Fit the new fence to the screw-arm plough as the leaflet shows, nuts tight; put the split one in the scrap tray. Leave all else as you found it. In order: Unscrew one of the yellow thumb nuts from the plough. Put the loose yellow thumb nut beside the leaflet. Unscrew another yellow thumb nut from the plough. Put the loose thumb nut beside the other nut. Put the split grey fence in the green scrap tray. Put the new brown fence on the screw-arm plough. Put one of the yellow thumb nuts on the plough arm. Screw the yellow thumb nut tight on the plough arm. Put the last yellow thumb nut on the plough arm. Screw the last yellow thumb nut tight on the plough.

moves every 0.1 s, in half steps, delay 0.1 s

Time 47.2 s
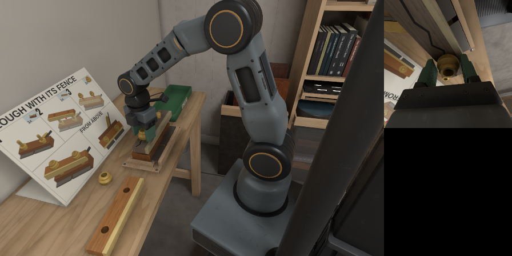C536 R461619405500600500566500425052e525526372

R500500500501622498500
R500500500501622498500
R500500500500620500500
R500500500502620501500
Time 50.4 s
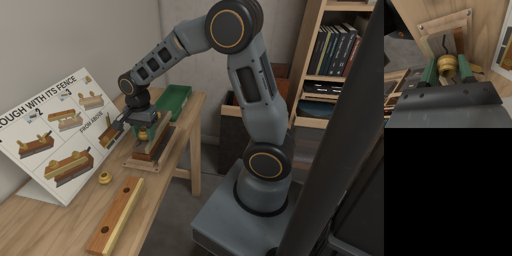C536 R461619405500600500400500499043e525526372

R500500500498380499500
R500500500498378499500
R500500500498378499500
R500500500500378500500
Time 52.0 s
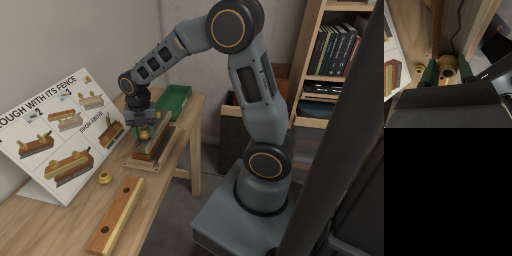C536 R461618405499600500594501534043e525526372

R500498500498388499500
R500500500500428500500
hold
R500500500500496500500
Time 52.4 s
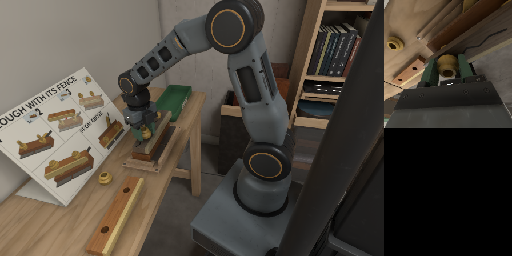C536 R461618405500600500564500577043e525526372

hold
R500500500500500500510
R500500500500504500500
R500500500500514500500
R500500500500554500500
R500500500501598498500
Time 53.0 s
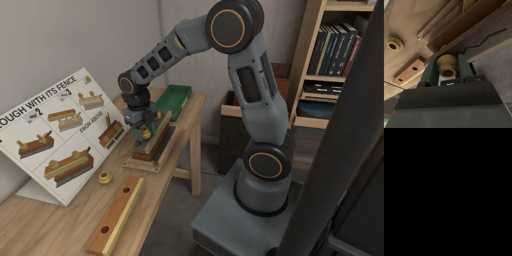C536 R461618405500600500570500571044e525526372

R500500500501618498500
R500500500500620500500
R500500500500620500500
R500500500501620498500
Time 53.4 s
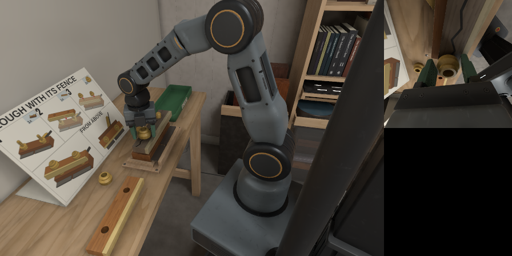C536 R461618405500600500600500493053e525526372

R500500500501620498500
R500500500502622501500
R500498500502620501500
R500500500500620500500
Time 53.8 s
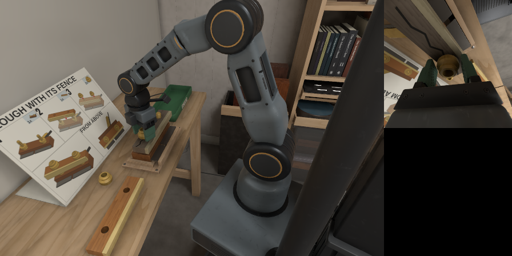C536 R461618405500600500557500418053e525526372

R500500500500620500500
R500500500500622500500
R500500500500622500500
R500500500500620500500
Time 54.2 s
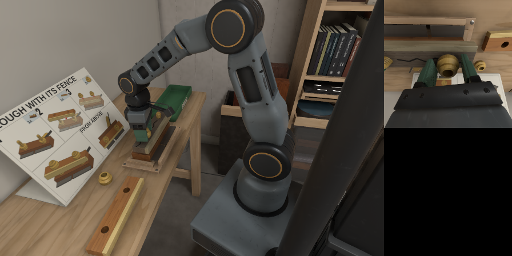C536 R461618405500600500471500404053e525526372

R500500500501620498500
R500500500501620498500
R500500500500620500500
R502500501500620500500
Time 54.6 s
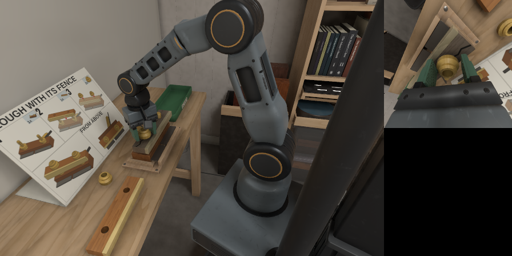C536 R461618405500600500407500462053e525526372

R502500501500620500500
R500500500500622500500
R500500500502622501500
R500500500503620499500
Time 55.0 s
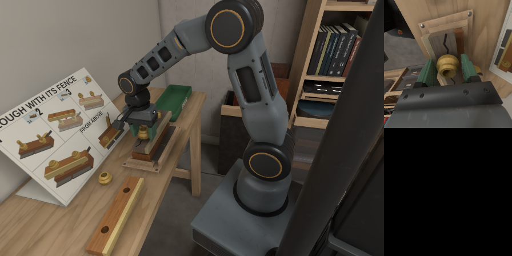C536 R461618405500600499413500549053e525526372

R500500500501620498500
R500500500500620500500
R500498500500622500500
R500498500500614500500
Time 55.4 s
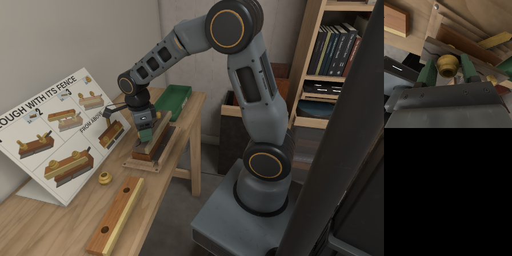C536 R461618405500600500484500599053e525526372

R500500500500570500500
R500502500500526500500
R500500500
hold
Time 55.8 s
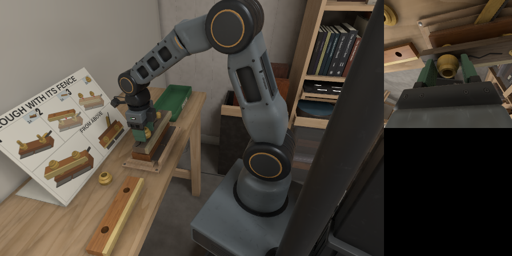C536 R461618405500600499527501596053e525526372

R500500500502498501477
R500500500502496501500
R500500500500484500500
R500500500500444500500
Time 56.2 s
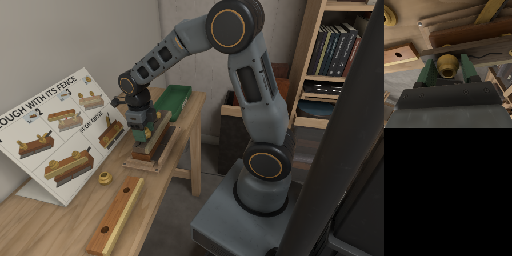C536 R461618405500600500522500598044e525526372

R500500500500404500500
R500500500500384500500
R500500500498380499500
R500500500498378499500
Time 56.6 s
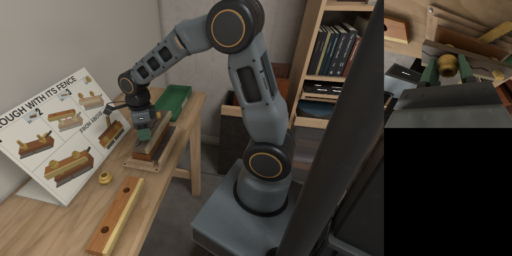C536 R461618405500600500456500590043e525526372

R500500500500378500500
R500500500498380499500
R500500500498380499500
R500500500498380499500
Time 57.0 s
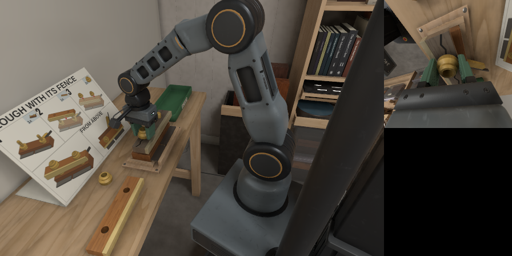C536 R461618405500600500402500522043e525525372

R500500500498378499500
R500500500498378499500
R500498500500380500500
R500498500500380500500
